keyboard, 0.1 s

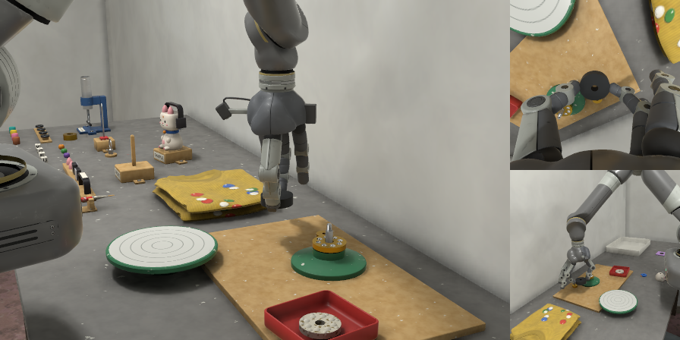R 35 350 1079, 0 100 1, 22 -1 98, 50, tips 0 -38 176, 30 101 174, 0 35 178, -30 97 175. Camera 453, 0 28 96, 100 1 0

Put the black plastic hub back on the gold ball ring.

> d11 r7 s15 x15 index 0 -2 1
